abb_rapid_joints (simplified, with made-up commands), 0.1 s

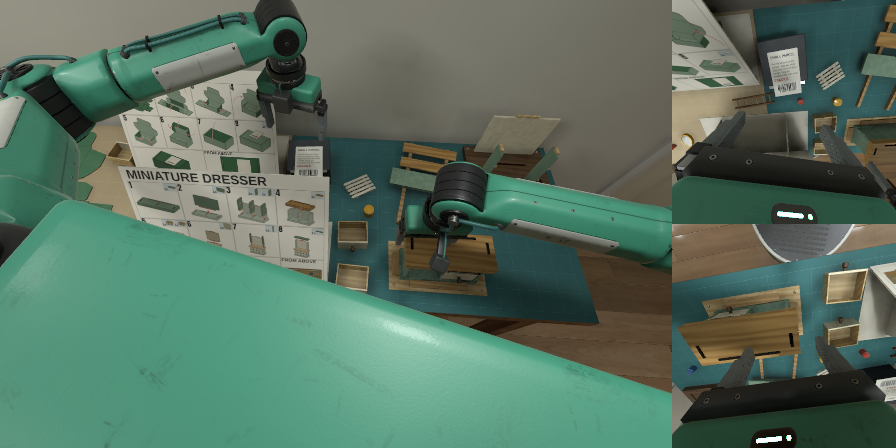R joints 67 31 -94 121 -121 86 75, 432 -66 163, 10 2 -100, -28 96 -1, 90. L joints 65 50 -68 107 75 -97 54, 558 260 260, 0 0 -100, 0 -100 0, 110. Torso joints 742. Base. Camera 117 21 752, 44 15 -89, 32 -95 0
T_ROB_R: MoveAbsJ [67.0,31.2,-93.7,120.6,-120.8,85.6,75.0], v10, fine, tool0;
T_ROB_R: g_MoveTo 89.9;
T_ROB_L: MoveAbsJ [64.7,49.9,-67.8,107.5,75.2,-96.9,53.5], v10, fine, tool0;
T_ROB_L: g_MoveTo 110.0;
Set_torso [742.2];
Set_base [0.0,0.0,0.0];

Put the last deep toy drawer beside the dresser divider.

T_ROB_R: MoveAbsJ [66.6,21.6,-92.4,111.7,-117.5,87.0,74.5], v400, fine, tool0;
T_ROB_L: MoveAbsJ [64.7,49.9,-67.8,107.5,75.2,-96.8,53.5], v10, fine, tool0;
